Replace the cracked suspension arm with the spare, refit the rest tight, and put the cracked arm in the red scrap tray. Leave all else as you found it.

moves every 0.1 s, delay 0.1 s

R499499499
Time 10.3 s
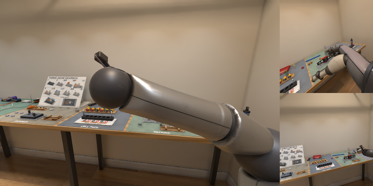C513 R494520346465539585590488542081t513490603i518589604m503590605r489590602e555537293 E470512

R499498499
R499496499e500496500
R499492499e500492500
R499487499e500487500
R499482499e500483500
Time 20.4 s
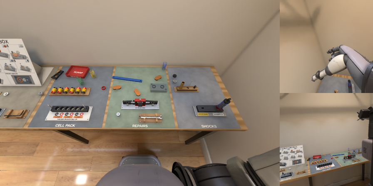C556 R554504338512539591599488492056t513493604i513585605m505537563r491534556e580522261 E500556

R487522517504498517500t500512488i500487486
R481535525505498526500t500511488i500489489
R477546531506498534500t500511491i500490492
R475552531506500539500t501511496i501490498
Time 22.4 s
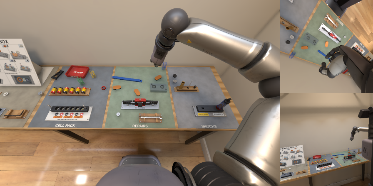C556 R521582353511556582459578452007t514525590i515553591m505536563r492534555e582549288 E500556

R477535482479528525500
R477533481478528523500
R477530480477529522500
R477528479476529521500
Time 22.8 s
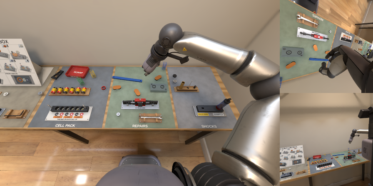C556 R514595347515578561425549456007t514525590i515553591m505536563r492534555e582554290 E500556

R477527479475529520500
R477528479474529518500
R477529480473528517500
R478531481474527515500e501523504
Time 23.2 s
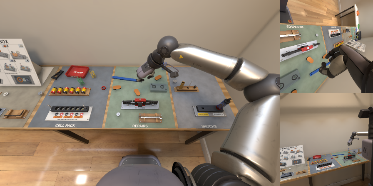C556 R506605339512594531405520475007t514525590i515553591m505536563r492534555e582559291 E500556

R481534483476523513500e503524502
R485536487482518510500
R491537491488511506500
R495537495494506503500
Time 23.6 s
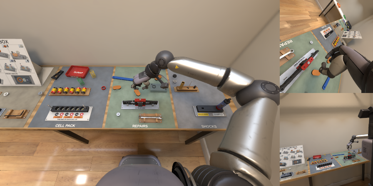C556 R500617333502600503400502498007t514525590i515553591m505536563r492534555e583567292 E500556

R497535497
R498529499
R499520499
R499510500
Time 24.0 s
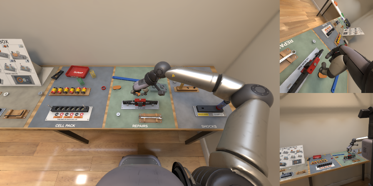C556 R499628332500600500400500501007t514525590i515553591m505536563r492534555e582572293 E500556

R499504499
hold
hold
hold
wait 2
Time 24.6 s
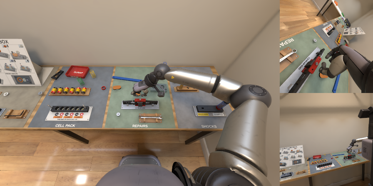C556 R499630332500600500400500501007t514525590i515553591m505536563r492534555e582573293 E500556

hold
R498499499
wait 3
R499500499
R499502499
R500507499
R501512499
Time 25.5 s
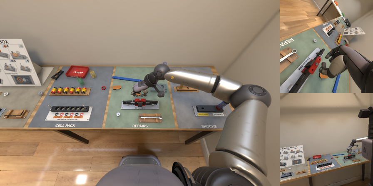C556 R499630332500600500400500501007t514525590i515553591m505536563r492534555e582573293 E500556

R501517499
R501519499
R501517499
R500512499
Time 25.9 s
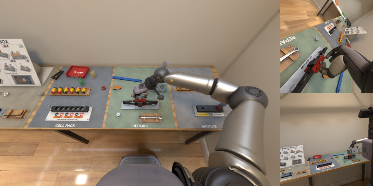C556 R500636332500600500400500501007t514525590i515553591m505536563r492534555e582575293 E500556

R500507499
R499504499
hold
hold
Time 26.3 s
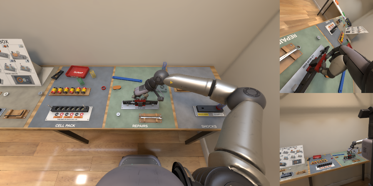C556 R500638332500600500400500501007t514525590i515553591m505536563r492534555e582576293 E500556

hold
Rt500504500i500496500
Rt500505500
Ri500495500
Ri500495500
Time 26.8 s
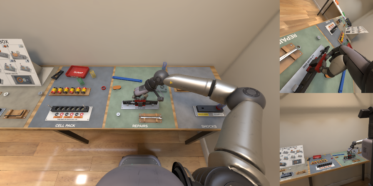C556 R500639332500600500400500501003t514528590i515550592m505536563r492534555e582577293 E500556

Rt500502500i500495500
Rt500502500i500495500
Rt500503500i501495500
Rt500504500
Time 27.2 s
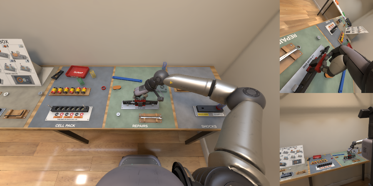C556 R500639332500600500400500501000t514531590i516545592m505536563r492534555e582577293 E500556

Rt500500499i500499499
R499500499500500501500t501502498i501497497m500500499r500500499
Rt501503498i501496497m500500497r500500497
R499499499501503501500t501504498
R499499499501506500500m500500497
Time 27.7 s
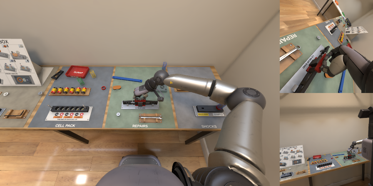C556 R500639332500600500400500501000t515531590i516545592m505537562r492534554e582577293 E500556

R499499499500509500500m500500497r500500498
R499499499500510500500r500500498
R499499499500510500500m500500497r500500498
R499499499500510500500
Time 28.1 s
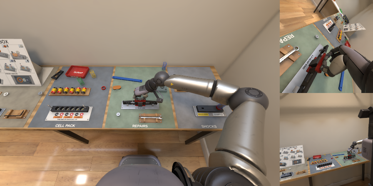C556 R500639332499600500400499509000t514531590i516545592m505537558r492534552e583576292 E500556

R499499499500510500500m500500498r500501498
R499499499500510500500
R500499499500510500500
R500499499500510500500e499487500
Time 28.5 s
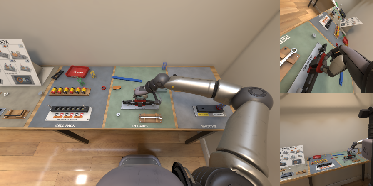C556 R500639332499600500402499521000t514531590i517544592m505537556r492535549e584574292 E500556

R492500494499507501500e488470507
R491501493499507501500e471440512
R496500496499512500500e449411511
R502499502500520498500i500498499m500501499
